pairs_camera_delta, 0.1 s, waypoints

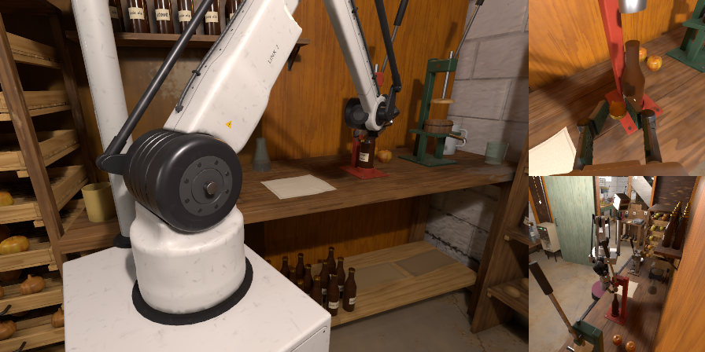R 392 -153 1060, 13 19 97, 99 2 -13, 30. Base. Camera 378, -2 -95 -32

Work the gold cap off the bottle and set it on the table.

position x=-32 y=+57 z=+12 rotation rx=-0.7 ry=-0.1 rz=+0.1 grip=-8 | base forward=+0 left=+0 turn_left=+0.0
